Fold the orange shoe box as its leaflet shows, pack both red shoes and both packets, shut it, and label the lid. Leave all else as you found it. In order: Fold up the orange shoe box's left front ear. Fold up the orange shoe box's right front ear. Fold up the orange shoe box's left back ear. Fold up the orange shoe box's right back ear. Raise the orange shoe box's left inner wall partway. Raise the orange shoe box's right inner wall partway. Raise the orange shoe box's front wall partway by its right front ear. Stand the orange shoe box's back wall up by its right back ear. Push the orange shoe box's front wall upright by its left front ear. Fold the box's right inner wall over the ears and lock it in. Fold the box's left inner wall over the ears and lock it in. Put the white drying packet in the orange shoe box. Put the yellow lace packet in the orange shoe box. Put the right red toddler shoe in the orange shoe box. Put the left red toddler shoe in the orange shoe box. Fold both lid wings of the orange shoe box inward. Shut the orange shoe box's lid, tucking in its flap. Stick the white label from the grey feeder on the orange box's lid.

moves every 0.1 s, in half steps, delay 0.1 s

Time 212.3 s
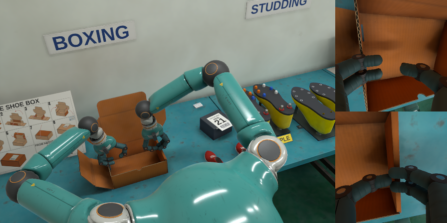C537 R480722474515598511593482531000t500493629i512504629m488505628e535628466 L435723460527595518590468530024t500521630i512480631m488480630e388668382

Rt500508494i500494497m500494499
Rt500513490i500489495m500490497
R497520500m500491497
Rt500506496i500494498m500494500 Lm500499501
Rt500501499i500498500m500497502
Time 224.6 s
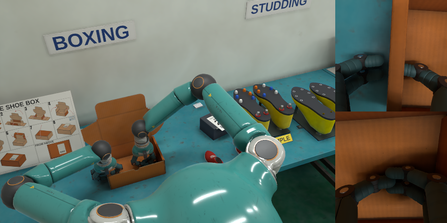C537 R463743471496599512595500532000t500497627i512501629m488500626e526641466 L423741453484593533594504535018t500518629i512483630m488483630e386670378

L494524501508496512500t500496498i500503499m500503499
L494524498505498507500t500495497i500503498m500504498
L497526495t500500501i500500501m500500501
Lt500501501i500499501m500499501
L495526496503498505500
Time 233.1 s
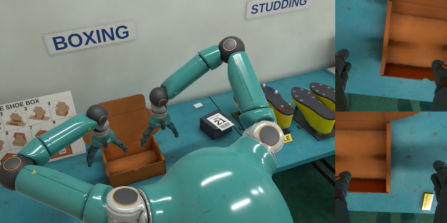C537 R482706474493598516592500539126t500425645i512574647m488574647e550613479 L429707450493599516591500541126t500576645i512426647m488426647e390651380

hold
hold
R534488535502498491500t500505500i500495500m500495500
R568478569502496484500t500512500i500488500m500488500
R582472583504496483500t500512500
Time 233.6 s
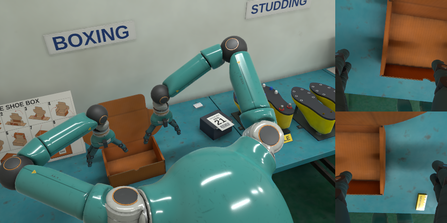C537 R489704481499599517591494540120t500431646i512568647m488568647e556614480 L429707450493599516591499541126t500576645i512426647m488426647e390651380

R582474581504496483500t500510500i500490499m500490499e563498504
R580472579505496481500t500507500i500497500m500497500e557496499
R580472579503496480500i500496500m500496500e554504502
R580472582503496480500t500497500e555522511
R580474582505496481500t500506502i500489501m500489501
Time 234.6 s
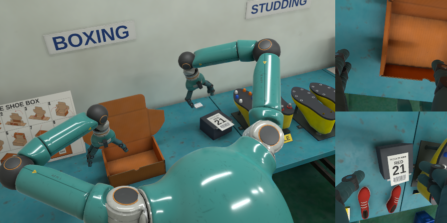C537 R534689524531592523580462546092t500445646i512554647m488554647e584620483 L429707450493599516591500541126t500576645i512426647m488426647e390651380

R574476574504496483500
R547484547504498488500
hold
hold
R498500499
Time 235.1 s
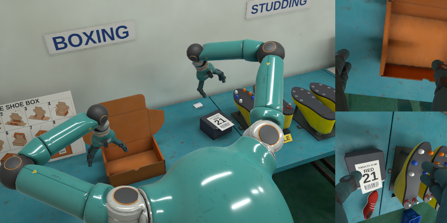C537 R545686535538589526576454547095t500443646i512556647m488556646e586621483 L429707450493599516591500541126t500576645i512426647m488426647e390651380

R498506506500498503500t500506500i500496500m500495500 L507502495500498500500t500495500i500504500m500504500
R488538537499494514500t500514500i500488500m500488500 L544510471496492499500t500487500i500512500m500512500
R477572571500492526500i500488500m500488500 L576518450491486498500t500488500m500512500
R474590590499490533500t500508500i500495500m500495500 L558512462491488498500t500490500i500510500m500511500
R472592593499488533500i500495500m500495500e484550526 L521504486t500493500i500510500m500511500
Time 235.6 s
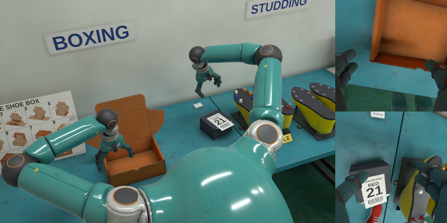C537 R541698547522594527579467551072t500456646i512545647m488545646e585629487 L440709443493599511588501548106t500562646i512439647m488439647e391651384

R470590592501488534500t500494500e479554527 Lt500494500i500511500m500511500
R469590590501488534500t500505500i500488500m500488500 Lt500495500i500511500m500511500
R473592591501490534500t500502500i500498500m500498500 Lt500494500i500510500m500511500
R474584587502490532500t500504500i500497500m500498500 Lt500493500i500511500m500511500
R485554554503494522500t500500499i500504500m500504500 Lt500492500i500511500m500511500
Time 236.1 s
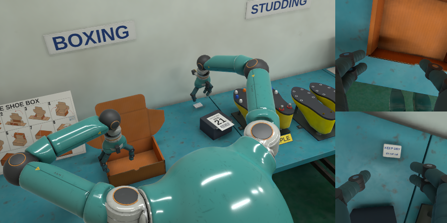C537 R533722571491596527580491559064t500458646i512539647m488539647e576648495 L441709442494599510588501548081t500553646i512455647m488456647e391651384

R494520521i500503500 Lt500491500i500511500m500510500
Rt500499500 Lt500491500i500505500m500505500
Lt500491500i500504500m500504500
Lt500491500
Lt500498499i500504499m500504499
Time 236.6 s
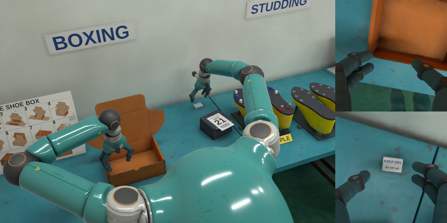C537 R532725574487595528580493560067t500457645i512541647m488541647e576651495 L441709442494599510588501548058t500540646i512464647m488465647e391651384

Lt500490498i500511498m500510498
R498514503 Lt500496499i500503499m500503499
R496538512500498500500 Lt500488498i500506499m500506499
R496552517 Lt500502501i500495501m500495501
R496550517t500501500i500499500m500499500
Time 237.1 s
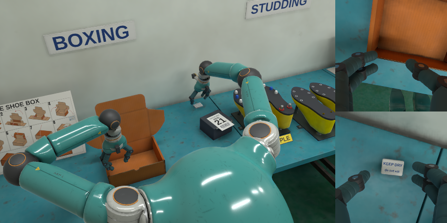C537 R531731576487595527579493561067t500457646i512541647m488541647e572656496 L441709442494599510588501548042t500530644i512471646m488471646e391652384

R496540512t500502500
R497530507t500505500i500496500m500496500 Lm500497500
R498518503t500501500i500499500m500499500
Rt500505500i500496500m500496500
R500504500t500508499i500493499m500493499
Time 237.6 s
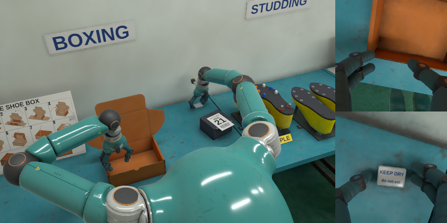C537 R530738578487595528579494561060t500461645i512538647m488538647e568662497 L441709442494599510588501548052t500535646i512466647m488466646e391651384

Rt500510499i500492499m500492499
Rt500501500i500499500m500499500
Rt500504501i500496501m500496501
R500500500t500504501i500496501m500496501
R500500500
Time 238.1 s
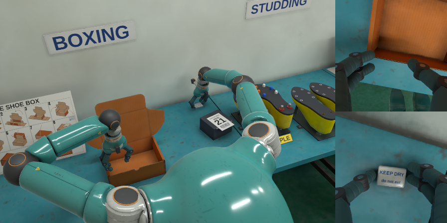C537 R530738578487595528579493561045t500469646i512531647m488532647e568662497 L441709442494599510588501548052t500535646i512466647m488466646e391652384

Rt500505500i500495500m500495500
Rt500505500i500495500m500495500
Rt500503499i500499499m500498499
Rt500504499i500498499m500496499
hold
Rt500505499i500498500m500494499
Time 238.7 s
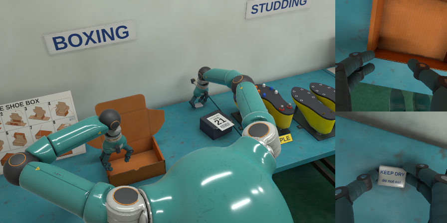C537 R530738578487595528579493561039t500472646i512525646m488531647e568662497 L441709442494599510588501548052t500535646i512466647m488466646e391652384

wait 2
R500492500t500503499m500495499 L469498488498500499500
R500478500 L424496467494496495500
R490466474497500498500 L395494455491494495500e475484400
R478466431491500495500 L392496452491494495500
R471468402487502497500 L413496461493496497500
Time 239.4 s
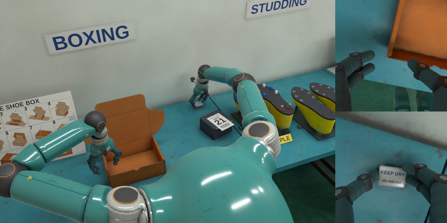C537 R529733574488596526579493561039t500472645i512525646m488531647e572654496 L424708435496600506586500551052t500535646i512466647m488466646e387649366

R468468390485504496500e535430485 L455498479
R466458386487504494500e525432484
R466450386488506496500m500494499
R466444389493510499500t500504499
R465436390499512502500
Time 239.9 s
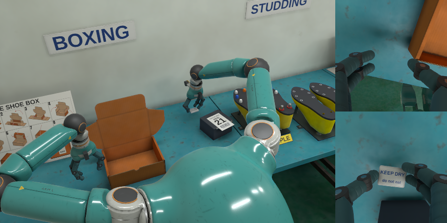C537 R519721541492598516583497556039t500472645i512525646m488531647e581638491 L416708431498600503586500552052t500535646i512466647m488466646e387649361

R462436390503512502500
R458446389507512503500
R452458387510510503500e492458484
R445472387509506505500e472460488
R442486387507502503500e453464491
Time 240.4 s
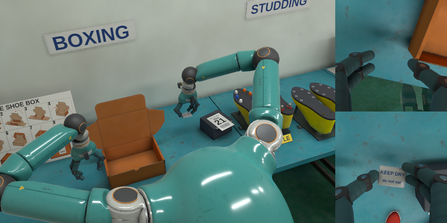C537 R507707511491596525587496548039t500472645i512525646m488531647e581625486 L416708431497600503586501552052t500535646i512466647m488466646e387649362

R436496388e437470496
R431502391502500501500e417474495
R426506394503498502500e404480492
R419508399e392484485
R412510409500498500500e382490478
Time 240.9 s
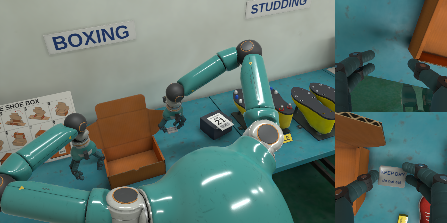C537 R488708483489595529587495549039t500472645i512525646m488531647e558619484 L416708431497600503586501552052t500535646i512466647m488466646e387649362

R402510421500498500500
R391512438500498500500
R382510462
R377506491500500497500
R396504509500502497500
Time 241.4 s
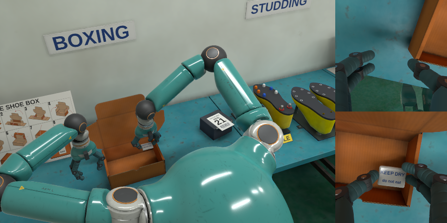C537 R461710469490595530587494550039t500472645i512525646m488531647e527624475 L416708431497600503586501552052t500535646i512466647m488466646e387649362

R444502509
R485500506 L500500500
hold
hold
hold
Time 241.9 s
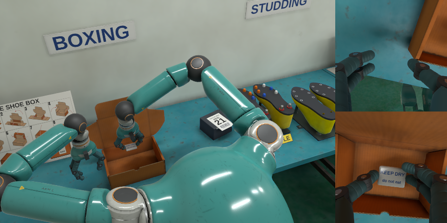C537 R450710471491595530587493549039t500472645i512525646m488531647e522627473 L416708431497600503586501552052t500535646i512466647m488466646e387649361

hold
hold
L500500500
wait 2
R495524509e491508498
R493550515
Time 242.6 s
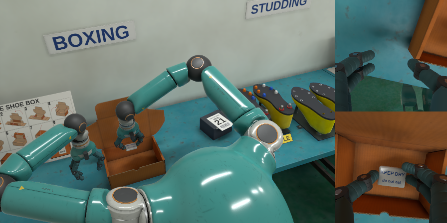C537 R450714472491595530587493549039t500472645i512525646m488531647e521627473 L416708431497600503586501552052t500535646i512466647m488466646e387649361

R496570512 L499502502
R498576506
R499576502
R500570500
R501556498
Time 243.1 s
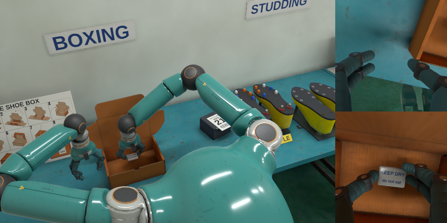C537 R450733473491595530587493549039t500472645i512525646m488531647e516638474 L415708431497600503586501552052t500535646i512466647m488466646e387649361

R500538500
R500520500
hold
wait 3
R500498500t500502500m500497500
R500496500t500501500m500499500
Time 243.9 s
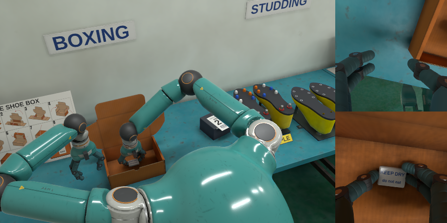C537 R450737473491595530587493549039t500472645i512525646m488531647e515642475 L415708431497600503586501552052t500535646i512466647m488466646e387649361

Rt500498500i500502500m500501500
R500496500t500497500i500503500m500503500
R500480500t500496500i500505500m500504500
R501456498t500494500i500509500m500506500
R502432494m500503500
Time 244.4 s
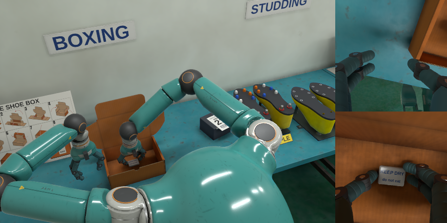C537 R449733473491595530587493549046t500468645i512528646m488534647e516639475 L415708431497600503586501552052t500535646i512466647m488466646e387649361

R502416491m500501500e519446495
R503406490t500498500m500499500e520440488
R513406490
R560438492494500501500i500501501
R611470496490498503500
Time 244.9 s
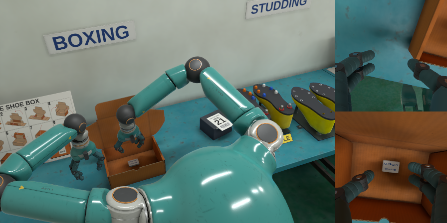C537 R455710470490595529587494549055t500463645i512535646m488536647e526624475 L415708431498600503586501552052t500535646i512466647m488466646e387649361

R636488499489498501500
R629492498489500501500e619476534
R579496497
R528500497497500500500
hold
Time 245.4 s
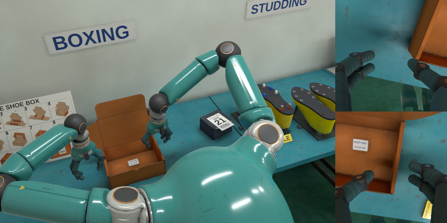C537 R480707469488597522587500550055t500463645i512536647m488536647e549619482 L416708431497600503586501552052t500535646i512466647m488466646e387649361

hold
hold
B498498499
B495493496
B491487493
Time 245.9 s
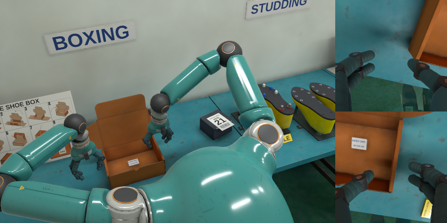C537 R480708469488597521587499550055t500463645i512536647m488536647e551619482 L416708431498600503586501552052t500535646i512466647m488466646e388649362

B488482491
B485478489
B482474486
R500500500 B479471484
B477468483
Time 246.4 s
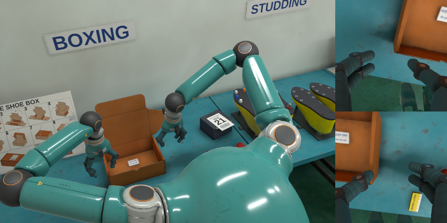C537 R499708470489597522589499546055t500463645i512535647m488536647e571619480 L432708435498600503588501548052t500535646i512466647m488466646e403649367

B475466482
B474464481
B474464481
B474464481
B474464481
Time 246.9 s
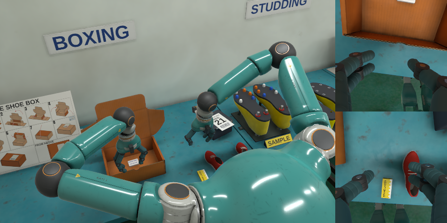C537 R529708470491597523592500540055t500463645i512535647m488536647e602619474 L461708439498600503591501542052t500535646i512466647m488466646e427649373

B475466482
B477468483
B480471485
B482474486
B484478488
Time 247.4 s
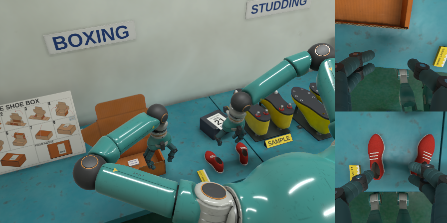C537 R559708467492597523594500534055t500463645i512535647m488536647e629619467 L489708441498600503594501535052t500535646i512466647m488466646e448649378

B487482491
B491487494
B495493496
hold
hold
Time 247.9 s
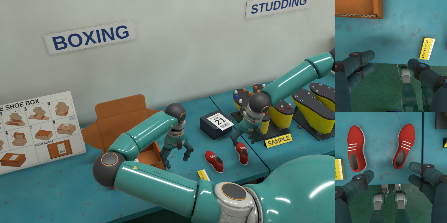C537 R569708465493597523595500531055t500463645i512535647m488536647e639619464 L498708441498600504594501533052t500535646i512466647m488466646e455649379

hold
hold
hold
R562500522 L537522504503502500500
R614500537 L572544509506504502500
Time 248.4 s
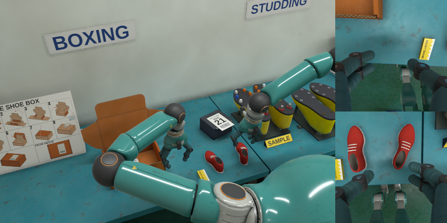C537 R569708466493597523595499532055t500463645i512535647m488536647e644619464 L498708441498600504594501533052t500535646i512466647m488466646e456650380

R593502528 L591550511507504503500
R534502509 L590548513507504503500
L584552511507504501500
L578548508507502501500e534530566
Re497494498 L550528504
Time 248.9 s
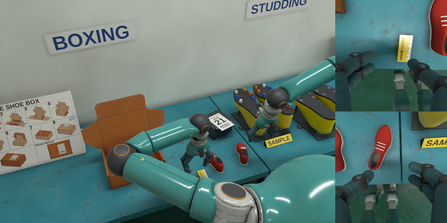C537 R584708470493597523595500532055t500463645i512535647m488536647e656621464 L521722445496599510595501530052t500535646i512466647m488466646e463659399

L519508502
L500500500
hold
hold
hold
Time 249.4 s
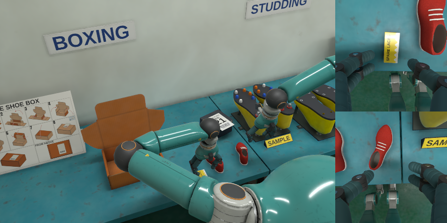C537 R584708470493597523595500532055t500463645i512535647m488536647e656620463 L526725445496599512595501530052t500535646i512466647m488466646e464660401

L499526504500502500500t500501500i500499500m500499500
L498550509
L498556509
L499548507t500496500i500503500m500504500
L499538504t500497500i500503500m500502500
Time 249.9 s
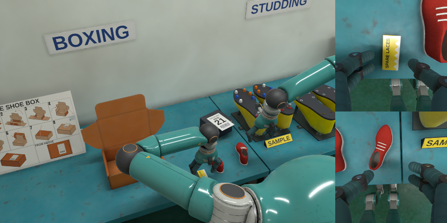C537 R584708470493597523595500531055t500463645i512535647m488536647e656620463 L525734447496599511596501529053t500536646i512466647m488465646e465666402

L500526503t500497500m500503500
L499514502t500497500i500502500m500502500
Lt500494499i500505499m500505500
Lt500491498i500507499m500508500
Lt500501500i500499500m500502501
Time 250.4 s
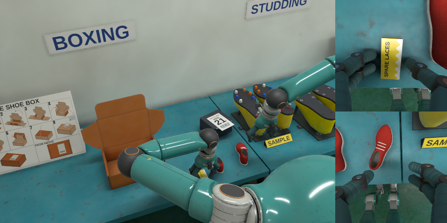C537 R584708470493597523595500532055t500463645i512535647m488536647e656620463 L525738447495599511596501529043t500530645i512471646m488468646e465668402

Lt500498501i500502501m500503501
L502504501t500497501i500504501m500504501
L502502501i500505500
Lt500495500i500506500
L502502501t500495500i500506500m500505500
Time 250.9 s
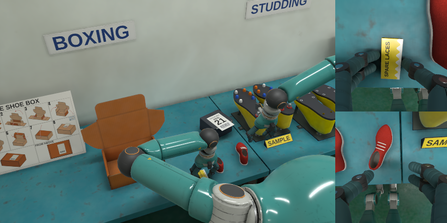C537 R584708470493597523595500531055t500463645i512535647m488536647e656620463 L525738447495599511596502529036t500525645i512475647m488468646e465668402

Lt500498500i500502500
Lt500498499i500502499m500501500
Lt500496498i500505498m500502499
hold
L500502500t500496499m500503500
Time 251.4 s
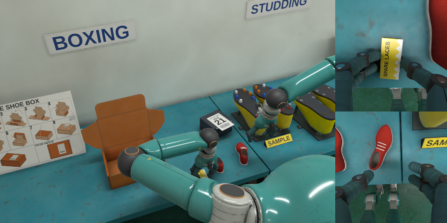C537 R584708470493597523595500531055t500463645i512535647m488536647e656620463 L525738447495599511596501529032t500522645i512477647m488470646e465668402

hold
L500498500i500505499
L500488500t500496499m500501500
L494468501
L469438503
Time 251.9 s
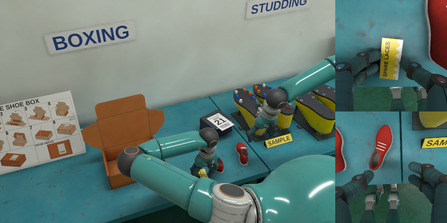C537 R584708470493597523595500531055t500463645i512535647m488536647e656620463 L525735447496599511596501529030t500522645i512477647m488472646e465666402

L441414507
R500500500 L420412508500498500500e467438438
L407422508
L394440510500496500500
L386460511
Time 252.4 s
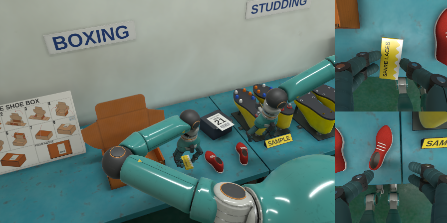C537 R585708471493597523595500532055t500463645i512535647m488536647e656620463 L500713449496599512595500531030t500522645i512477647m488472646e457653386

L380472512500498500500
L379480511500496500500
L379486511
L378494512499498502500
L378506512499498502500e495498483
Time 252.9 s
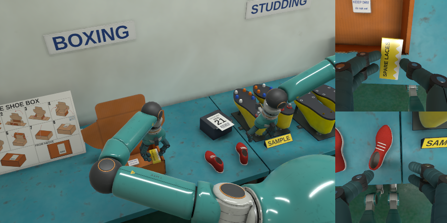C537 R585708470493597523595500532055t500463645i512535647m488536647e656620463 L470709452496599511594500533030t500522645i512477647m488472646e454650373

L387514510
L429510505502498501500
hold
L499500502
hold
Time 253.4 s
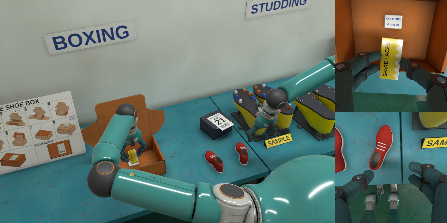C537 R585708470493597523595500531055t500463645i512535647m488536647e656620463 L454711453495599511594500534030t500522645i512477647m488472646e453651372

L500504503
L500524510
L496548517
L496566515
L498574506
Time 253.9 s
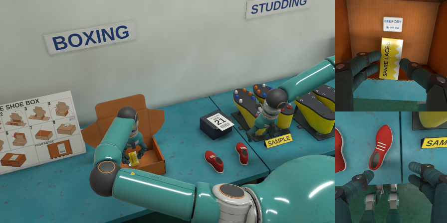C537 R585708471493597523595500531055t500463645i512535647m488536647e656620463 L454720456495599511594501534030t500522645i512477647m488472646e453655375

L500576500
L501574498
L500558500
L502538501
L500518500
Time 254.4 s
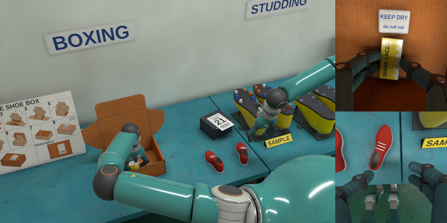C537 R584708471493597523595500532055t500463645i512535647m488536647e656620463 L454737456495599511594501534030t500522645i512477647m488472646e453661377

hold
hold
hold
hold
R542500515 L500498500t500498500i500505499m500501500
R586500530e593512480 Lt500499500i500502500m500501500
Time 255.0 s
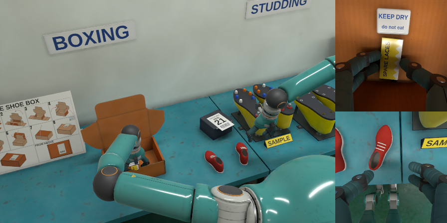C537 R590708473493597523595499531055t500463645i512535647m488536647e660621463 L453737455495599511594501534030t500522645i512477647m488473646e453661377

R605500535e612516469 Lt500501500i500499500m500499500
R603500534e607522462 L502494501t500502500i500498500m500497500
R603502534e603528454 L500480500t500503500i500496500m500495500
R595502532 L500456500t500504500i500495500m500494500
R559500519 L501432496t500508500i500494500
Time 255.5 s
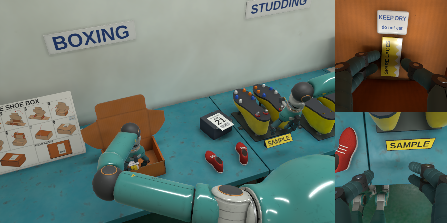C537 R615708481492597522595500532055t500463645i512535647m488536647e688627452 L454733455495599511594501534038t500526646i512473647m488469646e453660376

R521498506 L503412493m500499501
L503408490m500502501e501456486
L512410492t500505500i500496500m500499501e503458490
L557444502501506498500t500511500i500489499m500491500e503480500
L607486514505512497500e505498519
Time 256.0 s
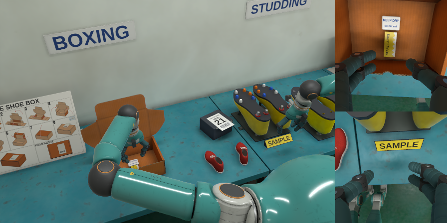C537 R618708481493597523595500532055t500463645i512535647m488536647e690628451 L459711454496599513594500533053t500536646i512465647m488465647e453650373

L630504520507514495500
L632500521507512495500t500503500i500497500
L630504520507512495500
L630500520508514493500m500499500
L630498520508514493500
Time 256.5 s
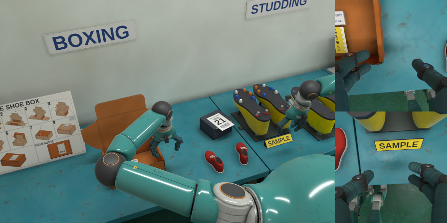C537 R618708481493597523595500532055t500463645i512535647m488536647e690628451 L495711460502598519598494521067t500543646i512458647m488459646e456653384

L632498521507514495500e531506571
L632498521507514495500e535502572
L630498520508514493500
L630500520508514493500
L630508520507514495500
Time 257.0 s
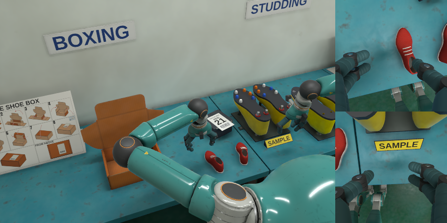C537 R618708481493597523595500532055t500463645i512535647m488536647e690628451 L530711466509596525599489507067t500543646i512458647m488458646e467656405

L630514520507514495500
L627522520508512493500
L626534519508512493500
L614538517507512495500e575524557
L572524509505508497500
